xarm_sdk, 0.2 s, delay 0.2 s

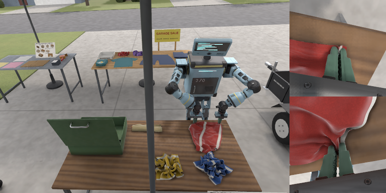R 361 -121 16, 0 1 -100, 1 -100 -1, 6. L 361 126 14, 1 1 -100, 2 100 1, 2. Base. Camera 1730 -520 1265, -83 -6 -56, -4 100 -5
right.set_servo_cartesian([360.9, -121.2, 16.1, -179.5, -0.2, 0.4])
right.set_gripper_position(47)
left.set_servo_cartesian([360.9, 126.1, 13.7, 179.3, 0.3, 179.1])
left.set_gripper_position(19)
base.move(0.0, 0.0, 0.0)

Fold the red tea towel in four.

right.set_servo_cartesian([361.4, -127.7, 14.3, -179.9, 0.1, 0.4])
right.set_gripper_position(336)
left.set_servo_cartesian([361.2, 132.3, 12.7, 179.2, 0.3, 179.1])
left.set_gripper_position(319)
base.move(0.0, -0.1, 0.0)
